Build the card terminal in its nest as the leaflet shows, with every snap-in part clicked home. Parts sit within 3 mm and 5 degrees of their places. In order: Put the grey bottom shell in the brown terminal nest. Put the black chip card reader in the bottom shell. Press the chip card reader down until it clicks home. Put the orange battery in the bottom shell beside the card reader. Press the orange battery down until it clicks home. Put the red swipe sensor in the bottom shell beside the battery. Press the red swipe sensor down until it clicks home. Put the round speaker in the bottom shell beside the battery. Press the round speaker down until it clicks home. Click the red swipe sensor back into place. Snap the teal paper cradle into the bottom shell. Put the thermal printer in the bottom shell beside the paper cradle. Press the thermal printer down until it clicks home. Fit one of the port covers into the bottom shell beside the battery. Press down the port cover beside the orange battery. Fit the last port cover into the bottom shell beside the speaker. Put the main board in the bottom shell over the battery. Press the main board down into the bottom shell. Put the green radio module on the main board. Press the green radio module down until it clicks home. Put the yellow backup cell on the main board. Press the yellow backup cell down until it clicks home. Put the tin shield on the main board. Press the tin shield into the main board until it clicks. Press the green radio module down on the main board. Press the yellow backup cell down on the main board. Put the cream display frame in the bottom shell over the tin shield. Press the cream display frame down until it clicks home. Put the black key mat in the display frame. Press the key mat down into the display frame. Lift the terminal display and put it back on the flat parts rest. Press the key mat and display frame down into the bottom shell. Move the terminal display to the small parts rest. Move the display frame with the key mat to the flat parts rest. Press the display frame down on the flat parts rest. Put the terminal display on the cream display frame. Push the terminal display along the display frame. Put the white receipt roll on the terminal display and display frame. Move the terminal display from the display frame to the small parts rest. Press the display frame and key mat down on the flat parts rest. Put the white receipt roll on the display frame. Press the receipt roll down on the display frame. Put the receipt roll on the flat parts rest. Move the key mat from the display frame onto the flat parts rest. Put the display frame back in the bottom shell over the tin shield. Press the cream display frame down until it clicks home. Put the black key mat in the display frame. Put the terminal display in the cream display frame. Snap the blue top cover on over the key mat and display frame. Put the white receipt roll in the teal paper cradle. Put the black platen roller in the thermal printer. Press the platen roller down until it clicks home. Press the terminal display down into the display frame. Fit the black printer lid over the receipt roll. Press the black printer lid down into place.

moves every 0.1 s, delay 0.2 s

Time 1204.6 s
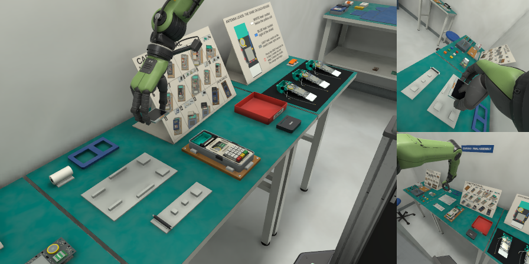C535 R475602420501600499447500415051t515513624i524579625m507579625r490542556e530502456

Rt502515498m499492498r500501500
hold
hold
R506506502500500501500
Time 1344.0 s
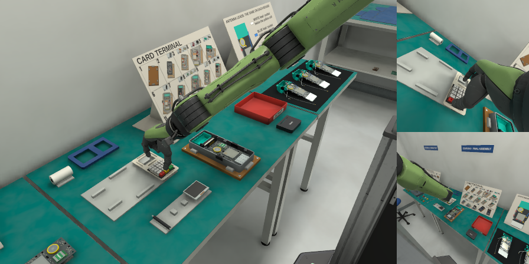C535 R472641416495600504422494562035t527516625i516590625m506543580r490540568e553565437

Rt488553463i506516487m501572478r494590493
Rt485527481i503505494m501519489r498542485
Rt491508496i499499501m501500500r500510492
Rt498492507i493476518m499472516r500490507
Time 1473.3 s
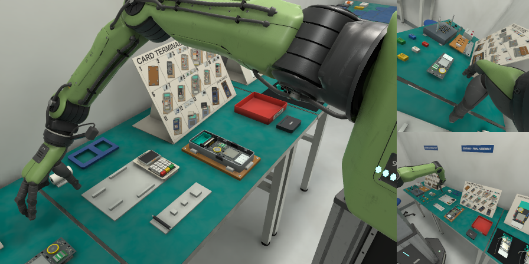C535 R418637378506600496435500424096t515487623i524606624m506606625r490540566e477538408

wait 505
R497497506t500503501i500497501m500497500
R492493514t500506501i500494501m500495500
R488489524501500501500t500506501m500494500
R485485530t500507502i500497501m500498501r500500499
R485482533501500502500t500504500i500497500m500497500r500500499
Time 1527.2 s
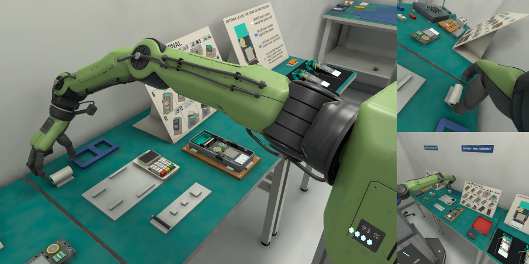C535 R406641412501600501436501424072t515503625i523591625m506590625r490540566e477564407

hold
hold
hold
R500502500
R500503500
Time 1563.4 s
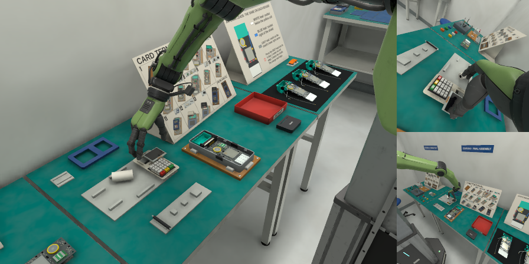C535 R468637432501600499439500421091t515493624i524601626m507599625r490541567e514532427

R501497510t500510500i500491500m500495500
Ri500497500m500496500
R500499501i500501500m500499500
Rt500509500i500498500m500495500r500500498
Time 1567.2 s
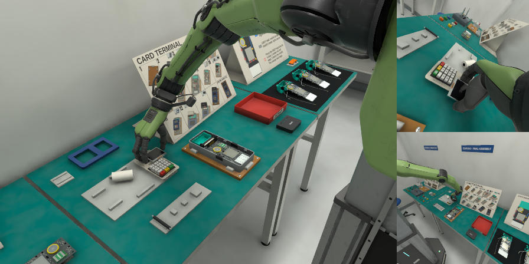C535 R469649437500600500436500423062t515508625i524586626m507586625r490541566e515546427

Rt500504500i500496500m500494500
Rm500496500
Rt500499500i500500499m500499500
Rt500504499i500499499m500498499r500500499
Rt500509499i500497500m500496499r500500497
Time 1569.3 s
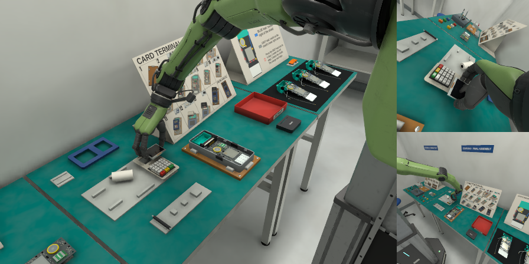C535 R469644437501600500436500423051t515514624i524580625m506581625r490542556e515542427

hold
hold
hold
hold
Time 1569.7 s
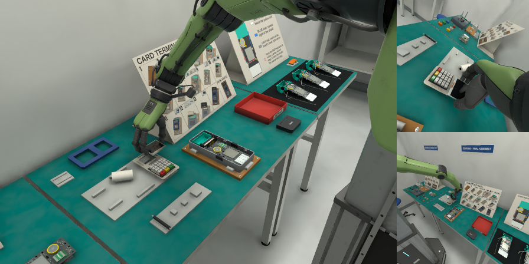C535 R469641437501600500436500423051t515514624i524580625m506581625r490542556e515538427

R501498500
R501494500e501494500
R500486500e501486500
R500478499e500479500
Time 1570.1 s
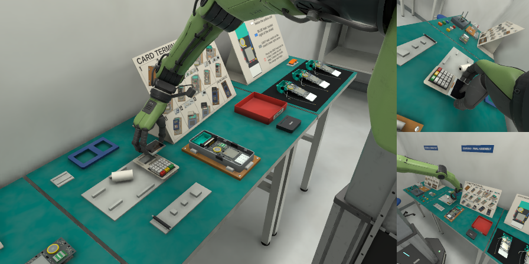C535 R469641437501600500436500423051t515514624i524580625m506581625r490542556e514538427

R501474499e499476500
R501472499e499475500
R501474499e499476500
R500480499e501479500
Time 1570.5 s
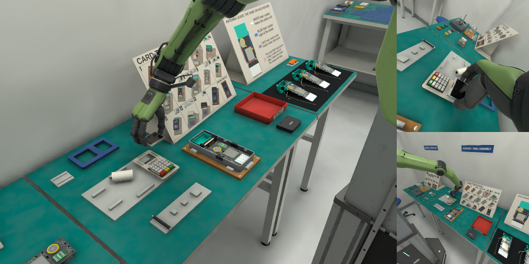C535 R469632437501600500436500423051t515514624i524580625m506581625r490542556e514530427

R501489499t499512498r500501500
hold
hold
hold
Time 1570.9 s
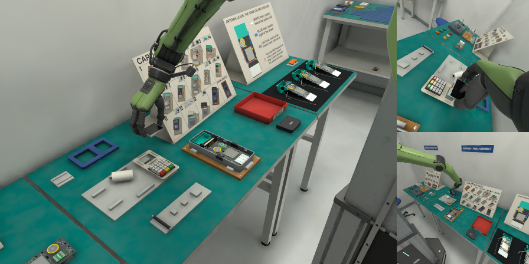C535 R469625436500600500436500423051t515514624i524580625m506581625r490543556e515522427

hold
R504505496t501512499
R511511490
R519517483
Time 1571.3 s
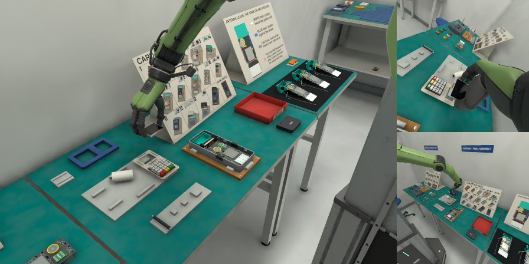C535 R469625437500600500436500423051t514514624i524580625m506581625r490543556e515522427

R524521478500499500500
R526522475
R526520474
R525518472500499499500
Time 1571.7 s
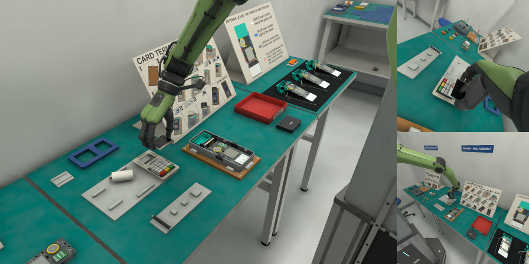C535 R477633429500600500436500423051t514514624i524580625m506581625r490543556e519524427

R525516471
R526514471t502512499m500494499
R527513470
R526511468500499500500
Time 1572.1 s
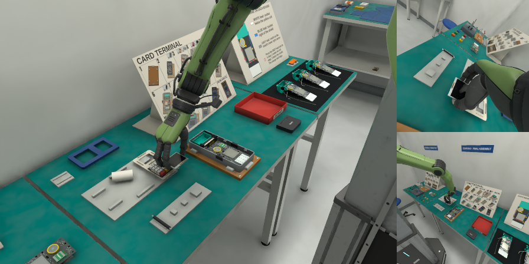C535 R488641418501600501437501422051t514514624i524580625m506581625r490543556e527527428

R524508468
R519505473
R514502480
R507501489
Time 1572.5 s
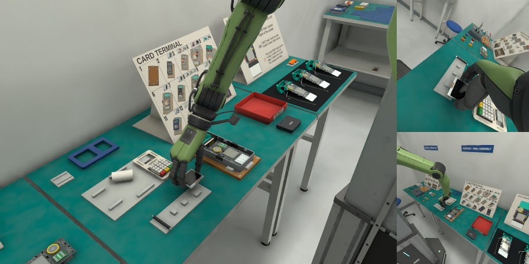C535 R498645405501600501437501422051t515514624i524580625m506581625r490543556e535529428

R502500496
hold
hold
hold
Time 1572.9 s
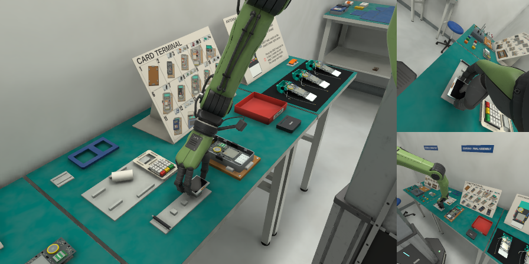C535 R501646401501600501437501422051t515514624i524580625m506581625r490543556e538530428

hold
R500501500
R500502500
R500503499e499503500
R500504499
R500505500e499505501
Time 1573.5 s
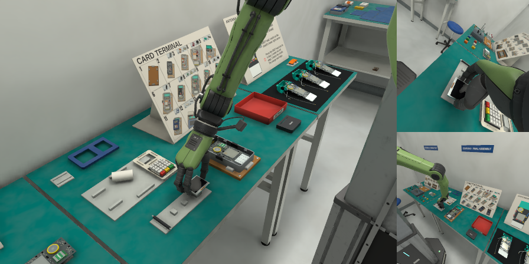C535 R501646402501600501437501422051t515514624i524580625m506581625r490543556e538530428

R500505500
R500505500e499505501
R500504500
R500504500e499504501
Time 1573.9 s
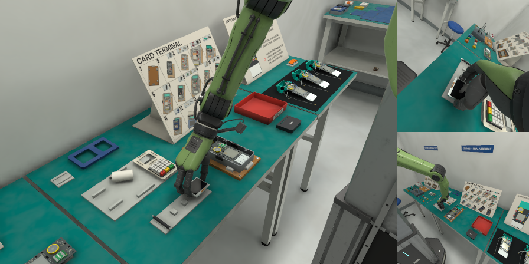C535 R501648401501600501437501422051t515514624i524580625m506581625r490543556e538532428

R500503500
hold
hold
hold
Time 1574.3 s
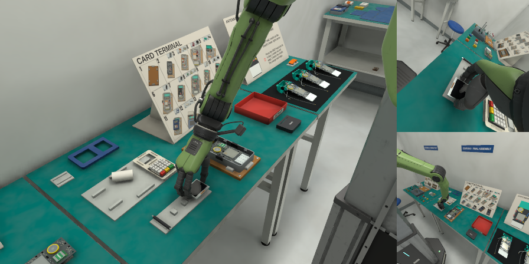C535 R501650402501600501437501422051t515514624i524580625m506581625r490543556e538534428

hold
R500501499t500506500i499497500m500497500
Rt499500500i500499500m500499500
Rt500499500i500502500m500502500
Rt500498500i500503500m500503500
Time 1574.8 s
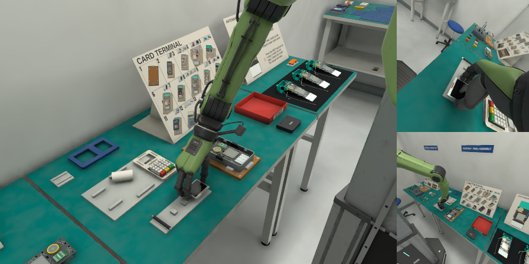C535 R501650401501600501437501422052t515513624i524580626m506581625r490543556e538534428

Rt500497500i500504500m500504500
Rt500497500i500503500m500503500
Rt500497500r500498504
Rr500499505
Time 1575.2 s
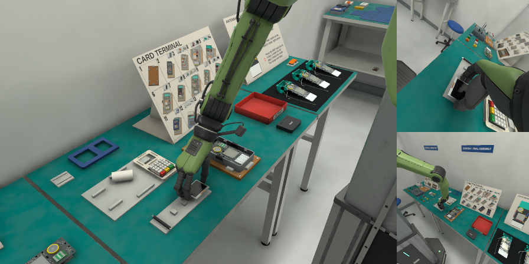C535 R501650401501600501437501422058t515511624i524583626m506584625r490543556e538534428

Rr500499505
Rr500499505
R500500500r500499504
Rr500499503
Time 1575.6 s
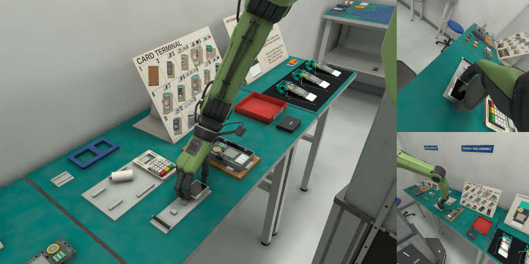C535 R501650401501600501437501422062t515508624i524585626m507585625r490542561e538534428

Rr500499502
hold
hold
R500498500
R500491500e498491501
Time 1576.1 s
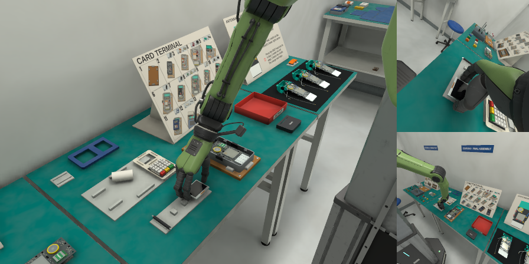C535 R501650401501600501437501422062t515508624i524585626m507585625r490540566e538534428

R500484500e499484500
R500480500e500480500
R501484500e500484500
R501491500
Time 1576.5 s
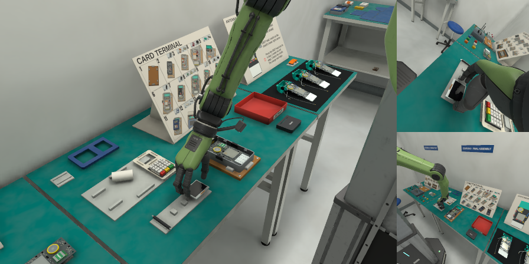C535 R501645401501600501438501422062t515508624i524585626m507585625r490540566e538531428

R500498500
hold
hold
hold
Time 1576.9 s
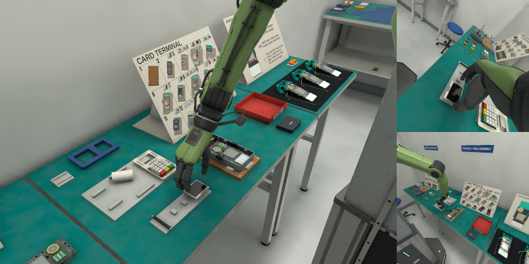C535 R501642401501600500438501422062t515508624i524585626m507585625r490540566e537526428

hold
hold
hold
hold
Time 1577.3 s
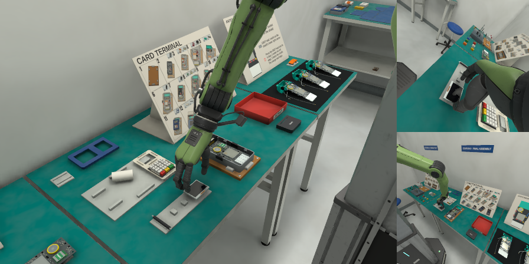C535 R501642402501600500438501422062t515508624i524585626m507585625r490540566e537526428

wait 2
Rt500498500i499503500m499496499
Rt500493501i497509501m499482491
Rt500486500i494515500m499463471
Rt500483498i494514498m500467460
Ri495510497m501481463
hold
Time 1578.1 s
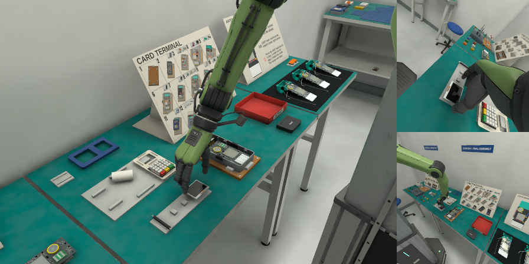C535 R501642402501600500438501422064t515500625i520596626m505562613r490540566e537526428

Rm500499491
hold
hold
R494498507t500506502i499494502
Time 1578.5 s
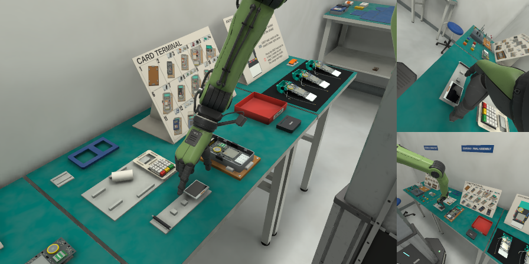C535 R501642401501600500438501422071t515488623i515606624m506544576r490540566e537526428

R487497515t500510503i499489503
R477494523t500521503i500478504m501499497r500501498
R470491529t500507500i500493500m501499500r500500501
R466487531500501501500t500505498i500495498r500500501
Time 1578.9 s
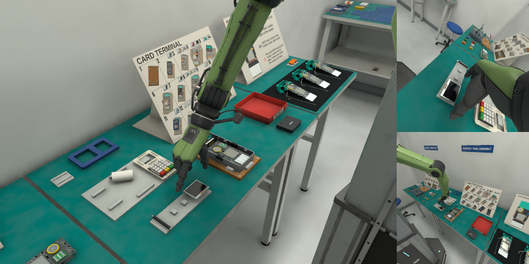C535 R498642404501600500438501422063t515493625i515600625m506544575r490540566e535526428

R467485531t500502498i500498498m500500501
R466482529t500508499i500492499
R465479527t500505500i500495500
R466477526500501501500t500505500i500495500
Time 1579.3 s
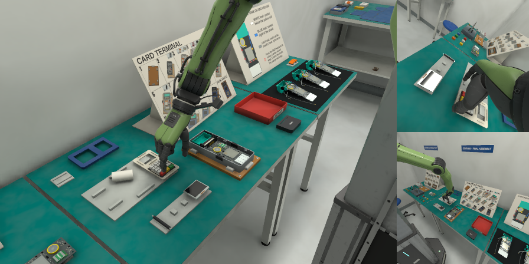C535 R485637416501600500437501422045t515505624i515587625m507543574r490540566e526523428

R469477526t500504500i500495500
R475481520501501501500t500504500i500495500
R482486513t500504500i500495500
R491492506t500504500i500495500
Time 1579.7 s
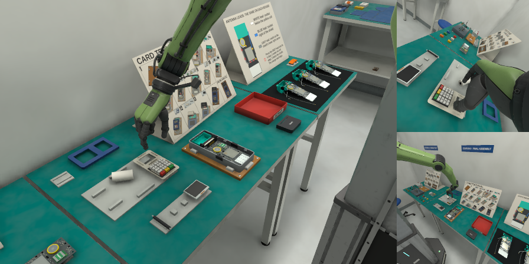C535 R471628427500600500436500423034t515512624i515580625m506543574r490540566e517520427

R496497502500500501500t500504500i500495500
R500500500t500504500i500495500
Rt500504500i500495500
Rt500504500i500495500
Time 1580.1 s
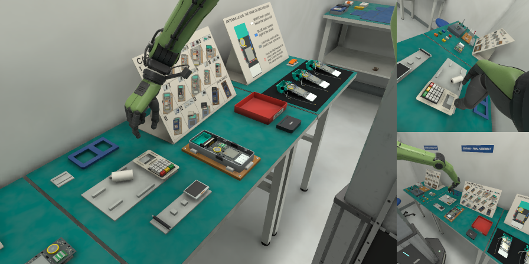C535 R466624431500600500436500423026t515517624i515573625m506543574r490540566e513519426

Rt500504500i500495500
Rt500504500i500495500
Rt500504500i500495500
Rt500504500i500495500
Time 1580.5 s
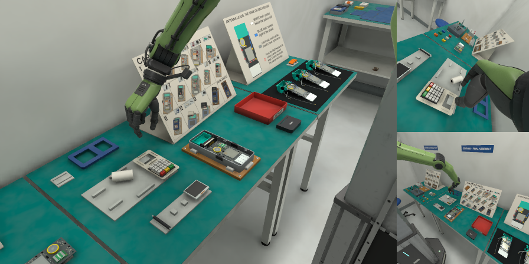C535 R466624431499600500436500423019t515521624i515568625m506543574r490540566e514519426

R500503500t500504500i500495500
R500510500t500505500i501495500e500510500
R500518500t500505500i501495500e500518500
R500525500t500505500i501495500e502524500
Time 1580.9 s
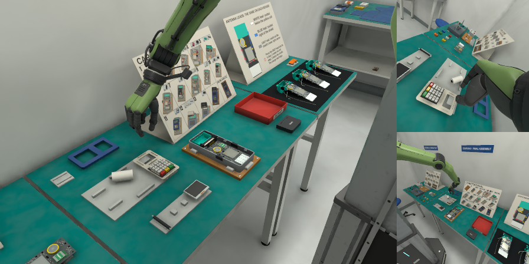C535 R466624431499600500436500423011t515526624i515561626m506543574r490540566e514519426

R499530500t500504500i500495500e503527500
R499529500t500505500i500495500e503527500
R499526500t500505500i501495500e501524500
R499525501t500505500e500523500
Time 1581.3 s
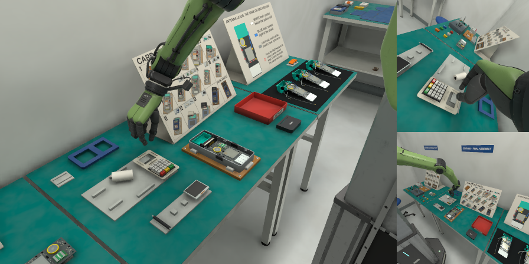C535 R466634431498600501436500423002t515532624i516555626m506543574r490540566e514528426

R499522501t499505500i500498499e499522500
R499515501t500505500e497517500
Rt500506499
Rt500504499i500499500
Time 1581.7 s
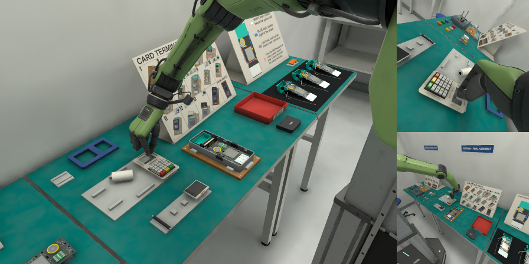C535 R466644431498600501436500423000t515537625i517550625m506543574r490540566e514539426

Rr500500499
Rt501514495i502488495m500500499
Rt505538479i508464477m500500497r500500497
Ri508465478m500500497r500500497
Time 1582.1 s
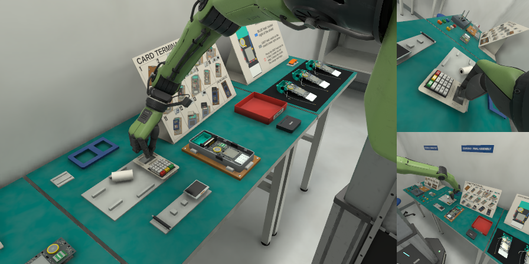C535 R465645431499600500436500423000t515539625i517551625m506543574r490540566e514540426

R500501500m500500497r500500497
R500502499m500500497r500500497
R500503499m500500497r500500497
R500504500t510533482m500500497r500500497
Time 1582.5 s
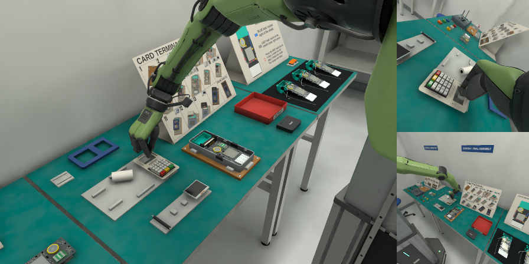C535 R466646431499600500436500423000t510543623i517547624m506543571r490540563e514540426

R500504500t507505499i500499500m500500497r500501497
R500504500t508510496i501494497m500500497
R500503500t508508497i501495497r500502499
R501503500t508506498i501495497m500500499r500501500
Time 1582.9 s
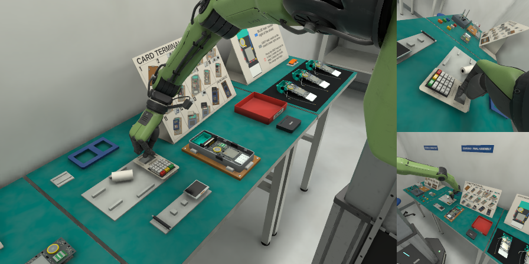C535 R466647431499600500436500423000t509554618i520534619m506545568r490541559e514542426

Rt508509497i501493496r500500501
hold
Rt508506498i501496498
Rt507502500i500499500m500499501r500500501
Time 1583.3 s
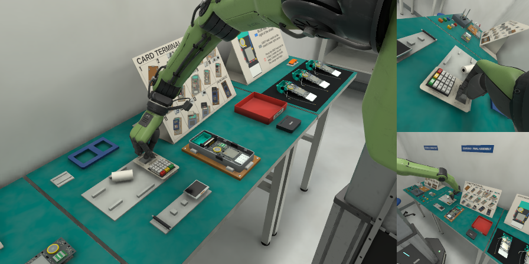C535 R466648431499600500436500423000t509552619i519536620m506545566r490542558e514543426

hold
Rt508504499i501497498
Rt508504499i501498499r500500501
Ri501497499m500500501
R501500498500499500500t507506498i500496498
R503499495500498499500t507504499i500497498
R504499494499498499500
R504499495499498499500t508505499
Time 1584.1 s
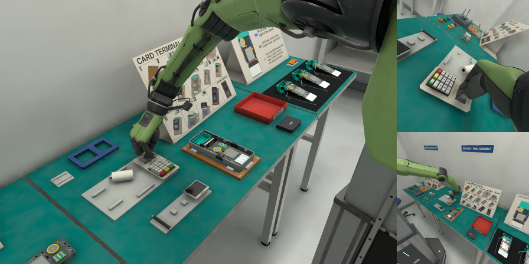C535 R466648431499600500436500423000t509551620i519538620m506544567r490542560e514543426

R504500495500498499500t508507498i501496498
R503499495500498499500t508506498i501497498
R503499495499498499500t507504499i500499499
R503499496
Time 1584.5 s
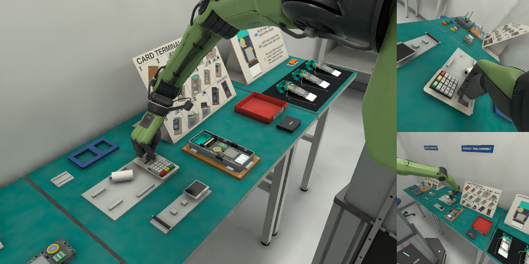C535 R468648429501600500439500421000t509551620i519537620m506544568r490542560e513542427

R503500496500498500500t508506498i501496498
R502500497t508504499i499499500
R501500498500499500500i500498499
Rt508505498i501497498
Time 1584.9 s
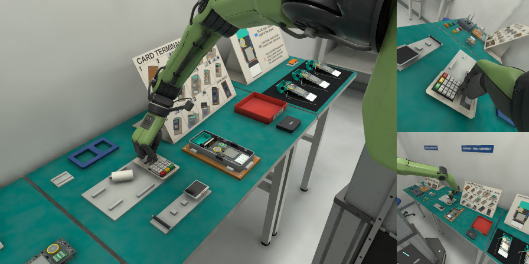C535 R469648427502600499441500419000t509551620i520537620m506544568r490542560e513541427

R501499499i501496498
Rt508508497i501494497
Rt508514494i502489493m500500499r500500499
hold
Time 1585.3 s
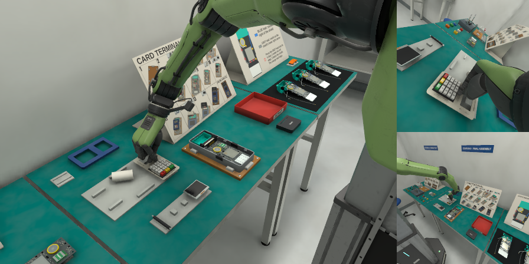C535 R469648427502600499442500419000t509551619i519537620m506544568r490542560e513541427

R500500500t508510496i501493496m500500498r500500499
Rt508508497i501496498m500500499
R499499501
R498498501i501494496
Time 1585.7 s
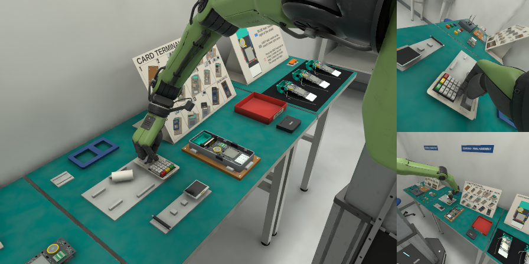C535 R469648427502600499442500419000t509553619i520535619m506545567r490542559e513541427

Rt508507497i501494496
Ri501495497m500499500
Rt508508497
Rt510522488i504482487m500500498r500501499
